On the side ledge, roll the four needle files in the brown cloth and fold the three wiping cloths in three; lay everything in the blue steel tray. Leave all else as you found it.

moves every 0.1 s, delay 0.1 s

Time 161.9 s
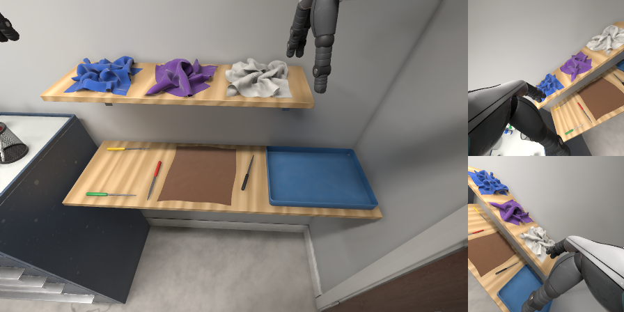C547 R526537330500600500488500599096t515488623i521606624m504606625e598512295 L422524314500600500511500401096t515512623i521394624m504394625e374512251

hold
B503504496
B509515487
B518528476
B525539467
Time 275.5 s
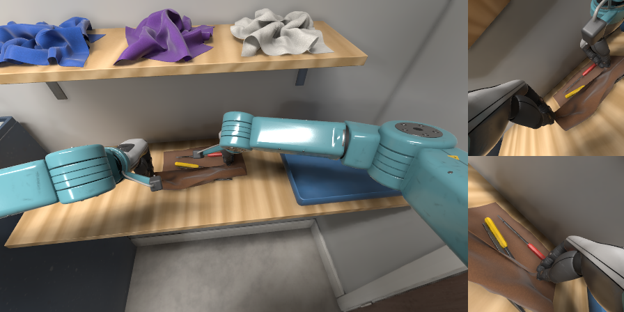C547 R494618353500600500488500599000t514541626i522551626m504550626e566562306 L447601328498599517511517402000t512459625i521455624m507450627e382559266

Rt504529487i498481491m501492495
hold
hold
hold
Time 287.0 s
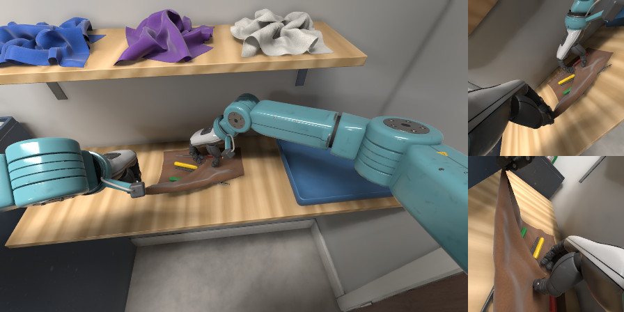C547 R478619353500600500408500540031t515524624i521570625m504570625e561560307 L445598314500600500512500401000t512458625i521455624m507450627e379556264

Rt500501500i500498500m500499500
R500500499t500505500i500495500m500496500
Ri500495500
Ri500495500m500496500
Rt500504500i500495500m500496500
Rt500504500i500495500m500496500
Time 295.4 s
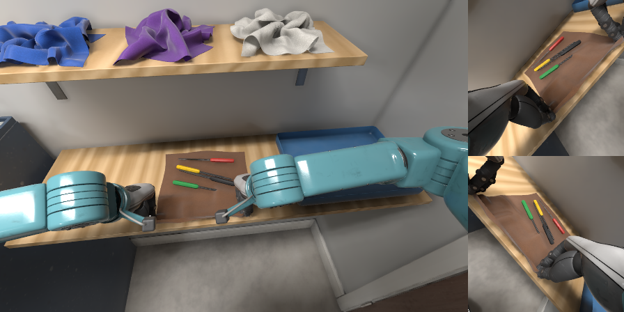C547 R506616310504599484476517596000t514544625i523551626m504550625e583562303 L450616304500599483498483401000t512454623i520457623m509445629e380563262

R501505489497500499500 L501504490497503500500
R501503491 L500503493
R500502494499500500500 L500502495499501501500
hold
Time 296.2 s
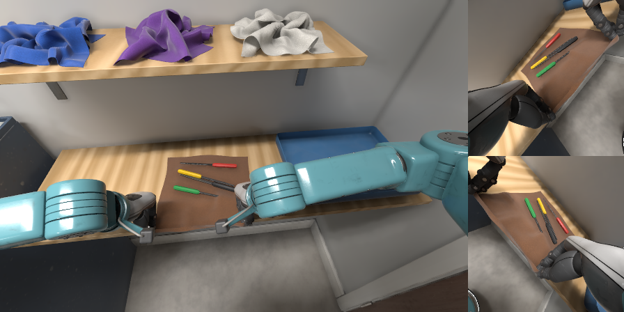C547 R506617306505598480476520595000t514544625i523551626m504550625e583563302 L450618299498598480495479402000t511454623i520457623m509445629e380563261

hold
Rt503523490i496484493m501493496 Lt506481491i499508496m496515492
Rt502506496i498497497m501504498 Lt505496497i500495500m496504495
Rt500487499i498513500m500516500 Lt504515501i501482503m496491497
Rt499480500i496515500m500515500 Lt505522502i502474502m499487498
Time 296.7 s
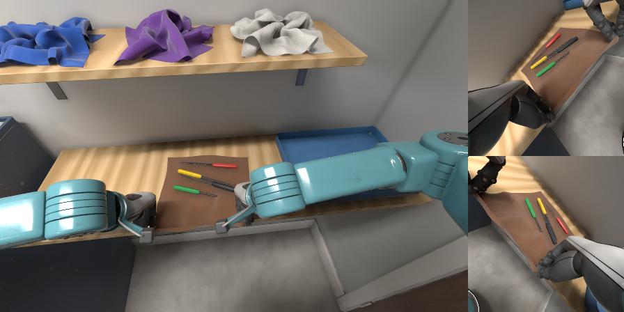C547 R506617306505598480476520595000t516544625i526551626m504551625e583563302 L450618299498598479495479402000t510454623i520457623m505445628e380563261

Rt500478500i498518499m500517500 Lt506525503i501477503m499486498
Rt500487500i498511499m500508500 Lt503515501m500491499
Rt500496500i499505500 Lt500504500m500497499
hold
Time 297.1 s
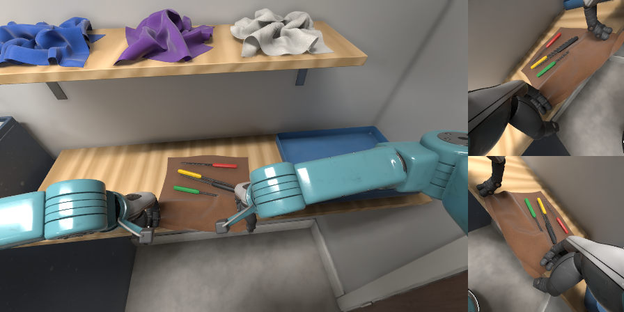C547 R506617306505598480476520595030t515524624i522569625m504569625e583563302 L450618299498598479495479402030t516476625i522433625m504430625e380563261

hold
Rt500501500i500499500 Lt500499500i500499500
hold
Li499498500
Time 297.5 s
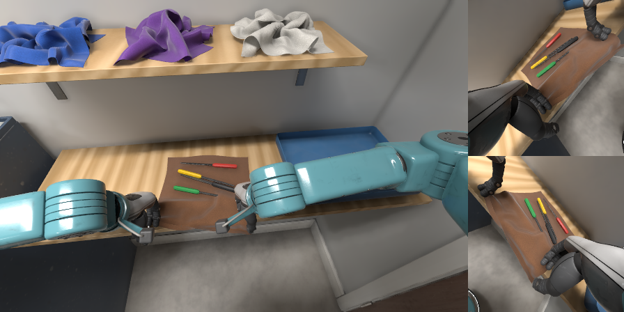C547 R506617306505598480476520595031t515524624i521570625m504570625e583563302 L450618299498598480495479402030t515476624i521432626m504430625e380563261

hold
hold
hold
hold
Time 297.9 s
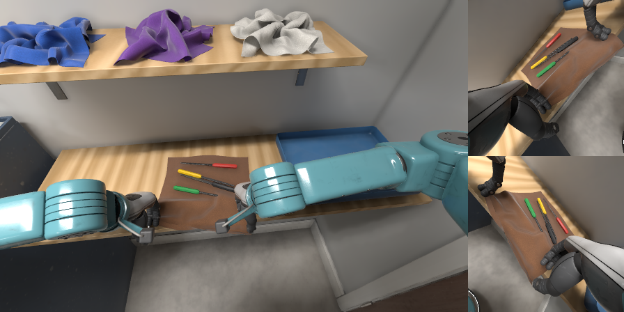C547 R506617306505598480476520595030t515524624i521569625m504570625e583563302 L450617299498598480495479402030t515476624i521430625m504430625e380563261

Lm500501501
Li501500500
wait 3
R500496500 L500496500m500500499
R500492500 L500491500
R500488501 L500488501
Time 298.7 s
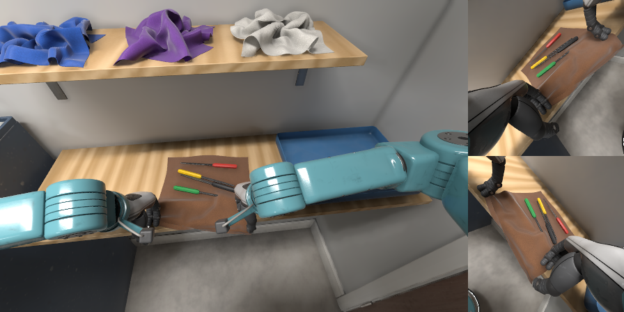C547 R506617306505598480476520595030t515524624i521569625m504570625e583563302 L450617299498598479495479402030t515476624i521431625m504431626e380563261

R500486502 L500487502
R501486504502500500500 L500487504502501500500
R503488507505501501500 L501488507505501499500
R508489513507502502500 L503490514507501499500
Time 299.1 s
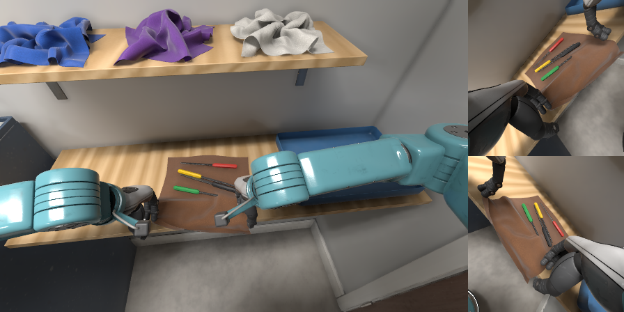C547 R506612307505598481476519595030t515524624i521569625m504570625e583560303 L450612300498598481494481402030t515476624i521431625m504431625e380561262

R513490521508502502500 L505492522508501499500
R518491529509502502500e522489494 L507493532509502500500
R521492533509502502500 L509494536509502500500
R519495529507502501500 L507496532508501499500e509499511
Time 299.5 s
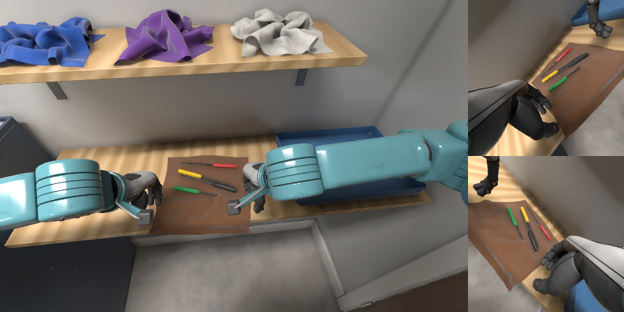C547 R511607315502600492478508597030t515524624i521569625m504570625e589557302 L452608310499600492492492401030t515476624i521431625m504431625e381560264

R514497521505502501500 L505498524506501499500
R507498511 L502500512
L501500504
hold
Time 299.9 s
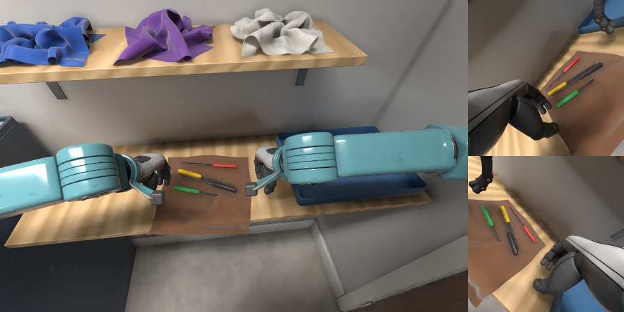C547 R517605325500600500480500598030t515524624i521569625m504570625e596555299 L454607320500600500490500400030t515476624i521431625m504431625e384560268

hold
L509502504500501500500i500501500
L520505509500502500500
L529508514500504500500
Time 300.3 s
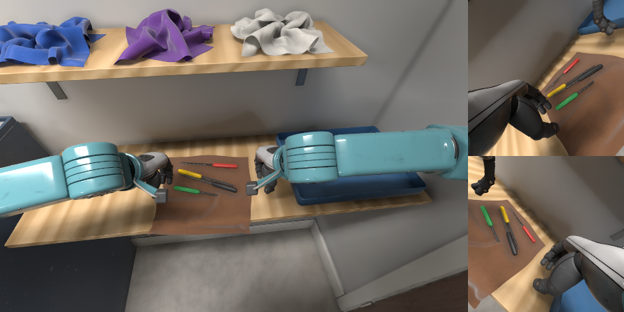C547 R517605325500600500480500598030t515524624i521569625m504570625e596555299 L457607322500600500490500401030t515476624i521431625m504431625e385561269

L531509515500505500500
L525510512500506500500
L517510508500505500500
L509510504501503500500
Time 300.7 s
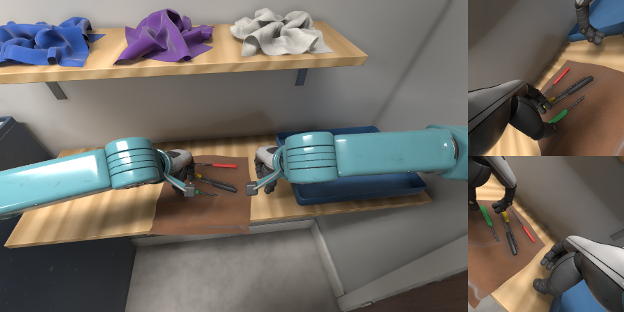C547 R517605325500600500480500598030t515524624i521569625m504570625e595555299 L468611327499600499482499402029t515476624i521431625m504431625e394564276

L504511502
L501511500e501502499
L501511500
L501508500
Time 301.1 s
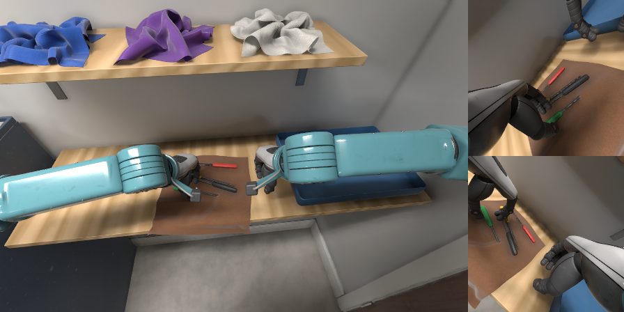C547 R517606325500600500480500598030t515524624i521569625m504570625e596555299 L470616328499600500481500402029t515476624i521431625m504431625e397566277

L500507500
hold
hold
L500500500
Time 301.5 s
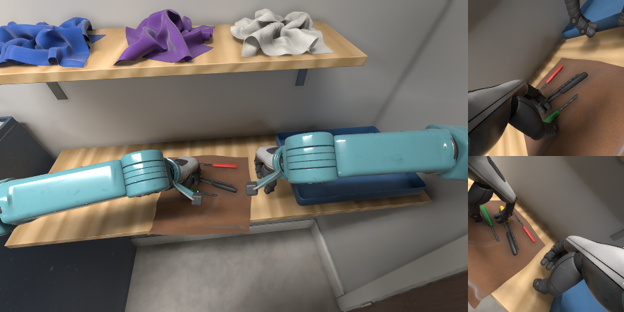C547 R517606325500600500480500598030t515524624i521569625m504570625e596555299 L470618328500600500481500402029t515476624i521431625m504431625e397567277

hold
Lt500497500i500503500m500502500
Lt500495500i500505500m500504500
Li500505500
Lt500496500i500505500m500504500
Lt500496500i500505500m500504500
Lt500496500i500505500m500504500
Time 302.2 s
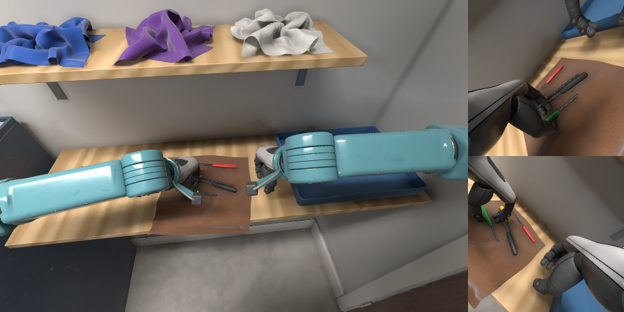C547 R517606325500600500480500598030t515524624i521569625m504570625e596555299 L470618328500600500481500402020t515471624i521437626m504435625e397567277

Lt500496500i500506500m500504500
Lt500496500i500506500m500504500
Lt500496500i500506500m500504500
Lt500501500i500501499m500504500
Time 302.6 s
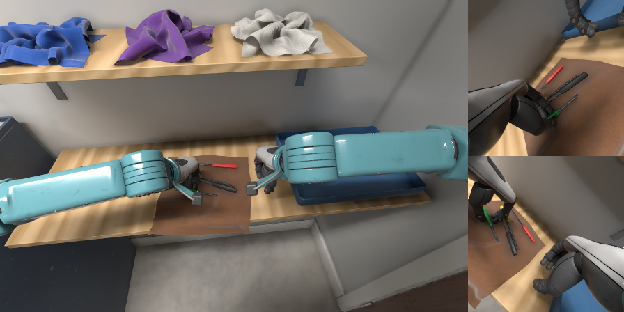C547 R517606325500600500480500598030t515524624i521569625m504570625e596555299 L470618328500600500481500402012t515467624i522442626m504439625e397567277

Lm500504500
Lt500497499i499503499m500499500
Lt501490498i499507499m500500499
Lt501484496i499511497m500501499
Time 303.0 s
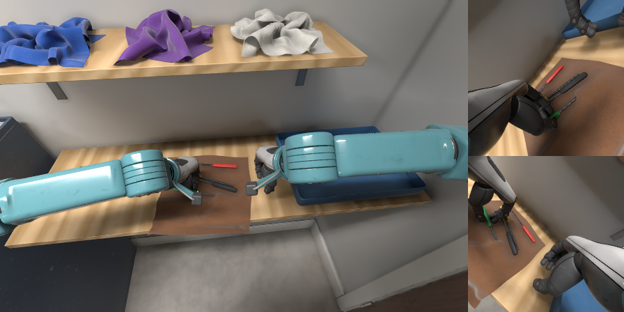C547 R517606325500600500480500598030t515524624i521569625m504570625e596555299 L470618328500600500481500402010t515468625i521444625m504443625e397567277

Lt502482494i499513495m500505498
hold
Lt502489497i499510497m500504499
Lt501494498i499507497m500502499
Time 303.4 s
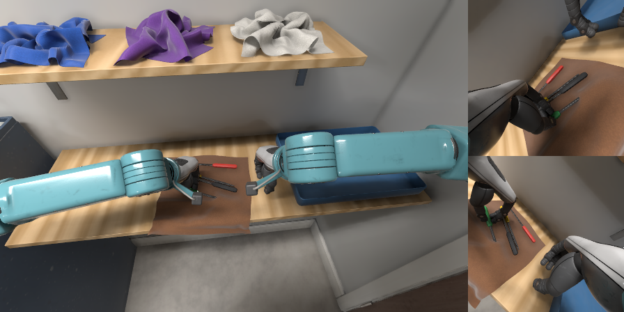C547 R517606325500600500480500598030t515524624i521569625m504570625e596555299 L470618328500600500481500402006t515464624i521445626m504443625e397567277

hold
hold
hold
hold
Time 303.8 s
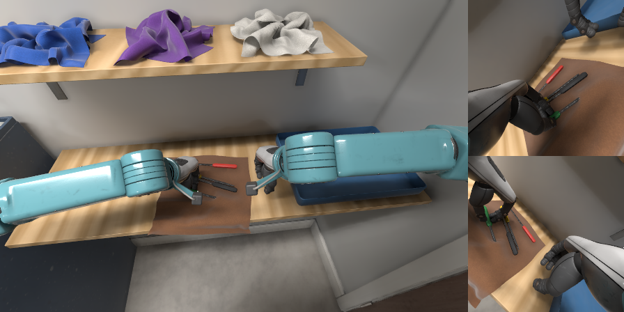C547 R517606325500600500480500598030t515524624i521569625m504570625e596555299 L470618328500600500481500402007t514466624i521445626m504443625e397567277

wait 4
L498501500
L495501501
L492500502t502492498i500507498m500501500
L490500502
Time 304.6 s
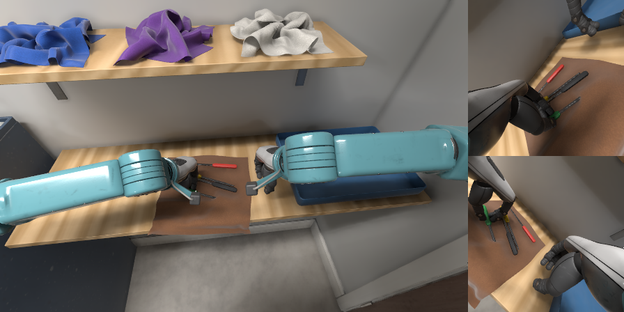C547 R517606325500600500480500598030t515524624i521569625m504570625e596555299 L469618328500600500481500402007t514466624i521445625m504443625e396567276

L490500502
L489500502
L489500502
L490500502
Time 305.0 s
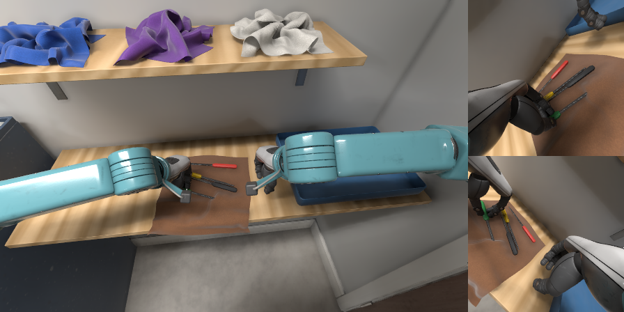C547 R517606325500600500480500598030t515524624i521569625m504570625e596555299 L464618329499600500481500402007t515466624i521445626m504443625e393566274

L490500503
L490500503
L490499502
L489499502
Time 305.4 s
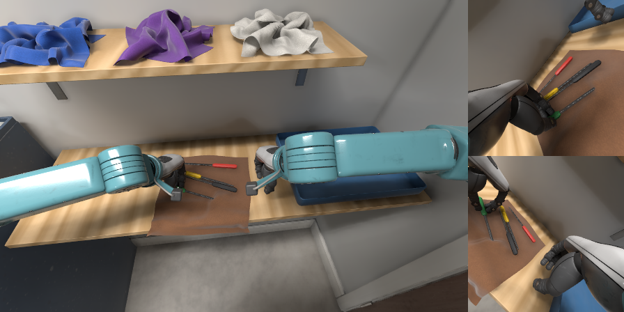C547 R517606325500600500480500598030t515524624i521569625m504570625e596555299 L460618330500600500481500402007t515466624i521445626m504443625e391565272

L490499502
L490499502
L492499502
L494500502
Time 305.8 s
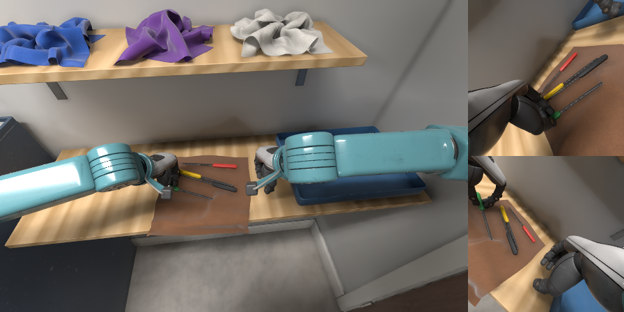C547 R517606325500600500480500598030t515524624i521569625m504570625e596555299 L456618331500600500481500402007t515466624i521445626m504443625e388564270

hold
hold
hold
hold
R492502502 L500497499499499500500
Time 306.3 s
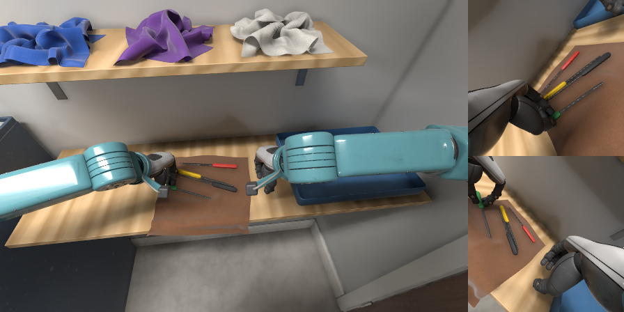C547 R517606325500600500480500598030t515524624i521569625m504570625e596555299 L455618331500600500481500402007t515466624i521445626m504443625e387564269

R483503504 L499494499499498500500
R476504506500501500500 L498492499500497500500
R472506507 L497491498500496500500
R472508507 L497491497500494500500
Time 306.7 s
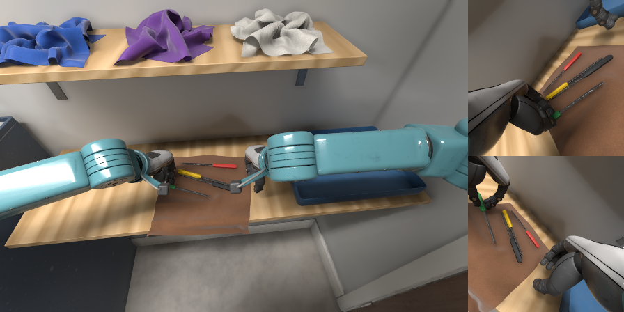C547 R509607327500600500481500598030t515524624i521569625m504570625e589556301 L454615331500600500484500401007t515466624i521445626m504443625e387563270

R473509506500501500500 L497492497500492500500e499496501
R476511505 L496494497500489500500e501497503
R479512504e479505505 L496495496500487500500
R488513503 L497497497500489500500
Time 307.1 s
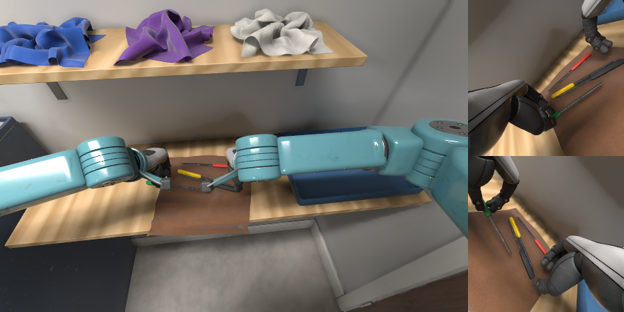C547 R498611329501600499482501598030t515524624i521569625m504570625e578559305 L453612329500600500497500400007t515466624i521445626m504443625e387562270

R495511502 L499499499500493500500
R499511500 L500500500500496500500
R500510500
R500508500 L500500500500499500500
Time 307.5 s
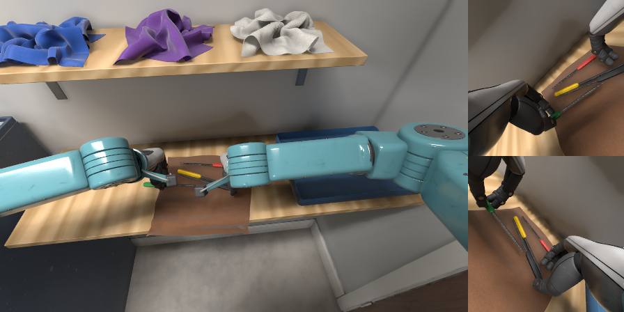C547 R496616330500600500482500598030t515524624i521569625m504570625e574562305 L452611329500600500507500400007t515466624i521445626m504443625e388563271

R500506500
hold
hold
hold
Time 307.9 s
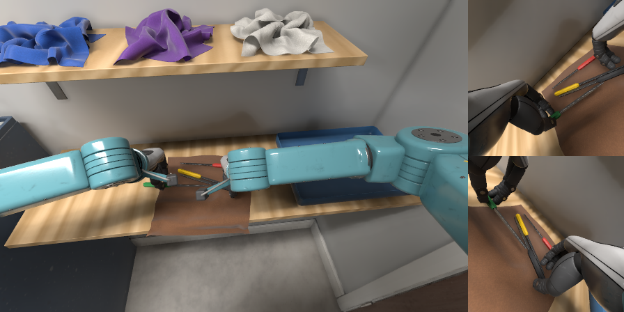C547 R496618330500600500482500598030t515524624i521569625m504570625e574563305 L452611329500600500508500400007t515466624i521445626m504443625e388563271

R500500502
R500500505
R500500507
R500499508
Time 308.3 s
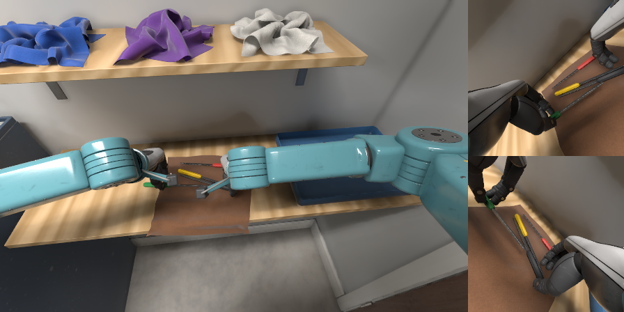C547 R496618331500600500482500598030t515524624i521569625m504570625e574563305 L452611329500600500508500400007t515466624i521445626m504443625e388563271

R500499508
R500500509
R500501509
R500500509 L500500500500499500500
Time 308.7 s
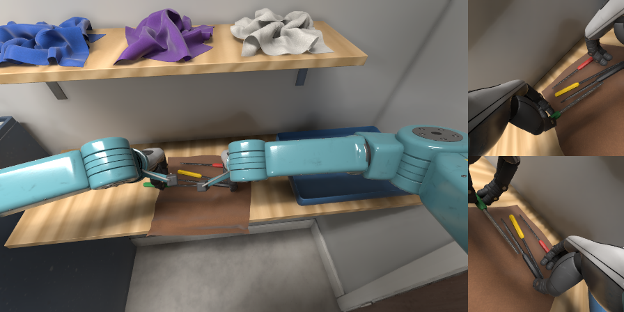C547 R496618335500600500482500598030t515524624i521569625m504570625e574562305 L452611329500600500508500400007t515466624i521445626m504443625e388563271

R499500509
R499500508
R500500506
R500500504
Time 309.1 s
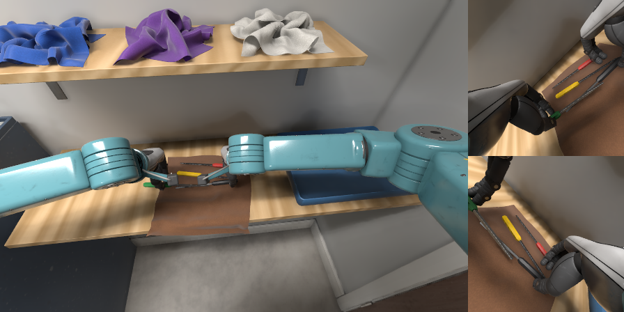C547 R496618338500600500482500598030t515524624i521569625m504570625e573562305 L452611329500600500509500400007t515466624i521445626m504443625e388563271

R500500503e500496501
hold
hold
hold
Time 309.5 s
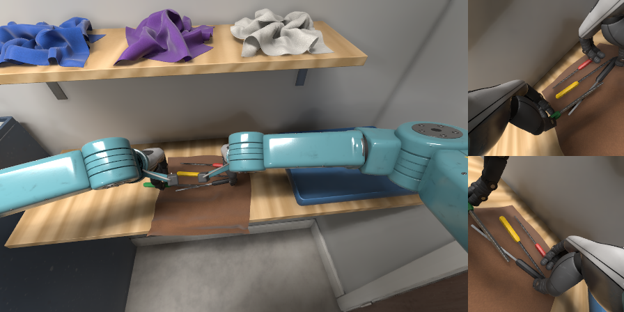C547 R496618339500600500482500598030t515524624i521569625m504570625e573561305 L452611329500600500509500400007t515466624i521445626m504443625e388563271

R500496499
R500492498
R501488498 L500500500
R503486498
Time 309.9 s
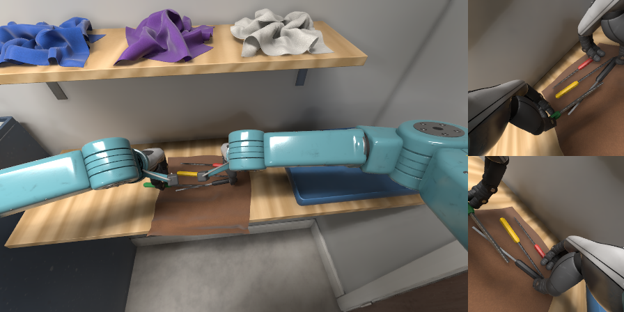C547 R496616339500600500482500598030t515524624i521569625m504570625e573561306 L452611329500600500509500400007t515466624i521445626m504443625e388563271

R508486499
R516487500
R529488502
R539489503e537490490
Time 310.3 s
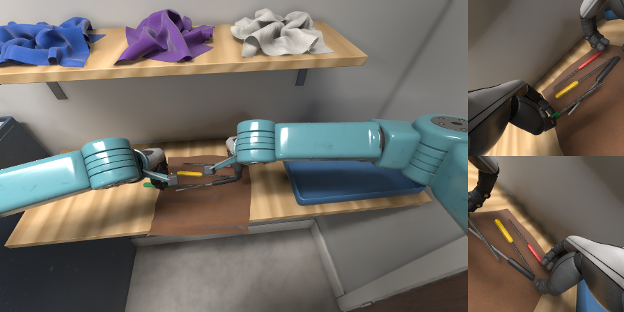C547 R501610338500600500482500598030t515524624i521569625m504570625e577558305 L452611329500600500509500400007t515466624i521445626m504443625e388563271

R537491504e535489489
R528495503e526492491
R515498501
hold
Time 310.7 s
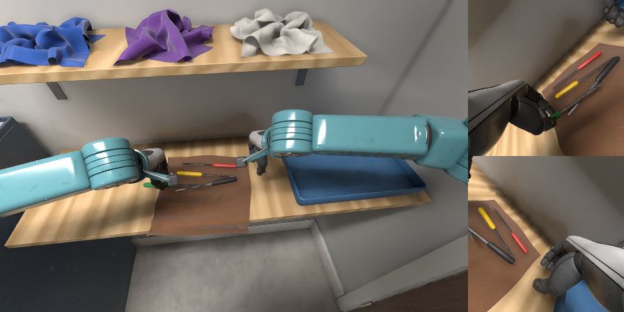C547 R515607340500600500482500598030t515524624i521569625m504570625e591554301 L452611329500600500509500400007t515466624i521445626m504443625e388563271

hold
R500500500
L502500500
L511500498500501500500
L522501495
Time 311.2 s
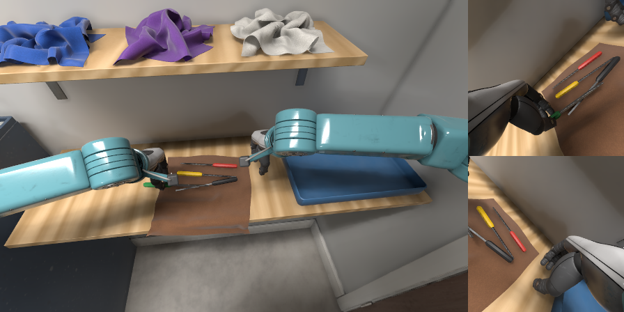C547 R515607340500600500482500598030t515524624i521569625m504570625e592554301 L453611329500600500509500400007t515466624i521445626m504443625e388563271

L532501493500502500500
L537501492
L532502494500502501500e524504515
L525503495500502500500e518502511
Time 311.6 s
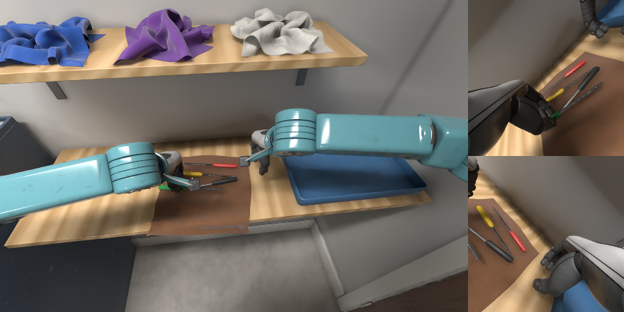C547 R515607340500600500482500598030t515524624i521569625m504570625e592554301 L464612326500600500506500400007t515466624i521445626m504443625e396566277

L515503498
R500500500 L507506499
L503508500
L502511500
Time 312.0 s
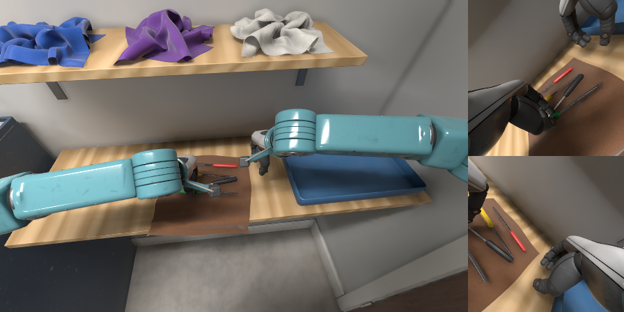C547 R515607340500600500482500598030t515524624i521569625m504570625e592554301 L472613325500600500505500400007t515466624i521445626m504443625e402567280

L501510500
L500508500
L500504500
hold
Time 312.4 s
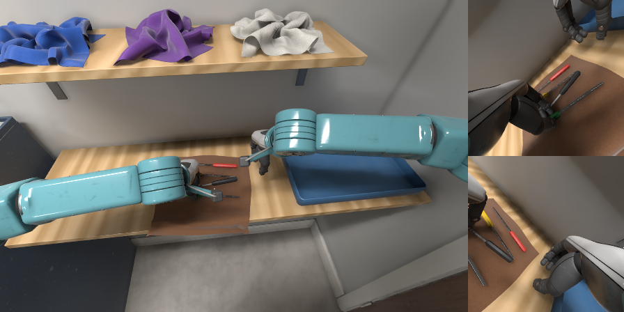C547 R515607340500600500482500598030t515524624i521569625m504570625e592554301 L472617325500600500505500400007t515466624i521445626m504443625e403569279

hold
L500500502
L500500505
L500500507
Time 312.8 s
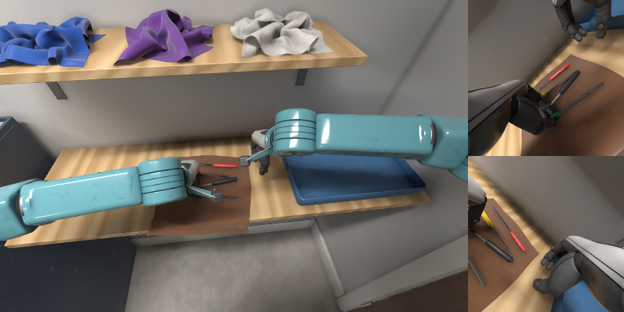C547 R515607340500600500482500598030t515524624i521569625m504570625e592554301 L472618325500600500505500400007t515466624i521445626m504443625e403570279

L499500508
L499500509
L500500509
L500500509
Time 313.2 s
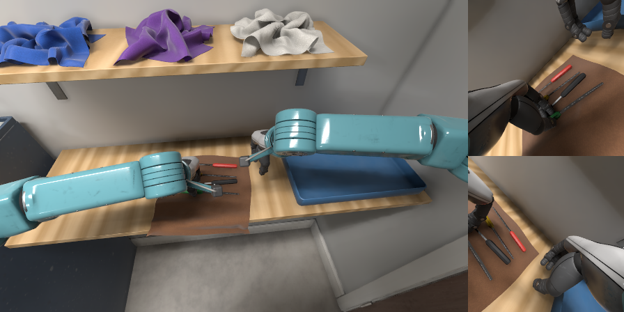C547 R515607340500600500482500598030t515524624i521569625m504570625e592554301 L472618329500600500505500400007t515466624i521445626m504443625e403569280

L500500508
L500500507
L500500505
hold
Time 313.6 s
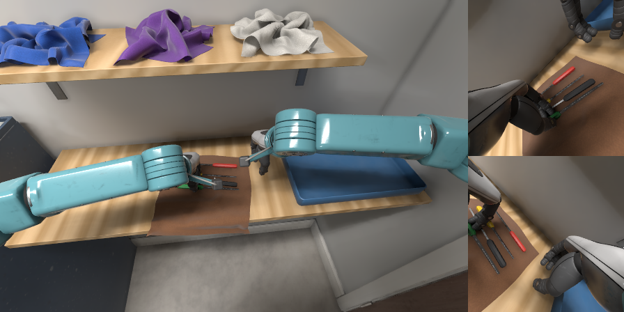C547 R515607340500600500482500598030t515524624i521569625m504570625e592554301 L472618332500600500505500400007t515466624i521445626m504443625e404569281

hold
hold
hold
L500500498t502494499i499506498
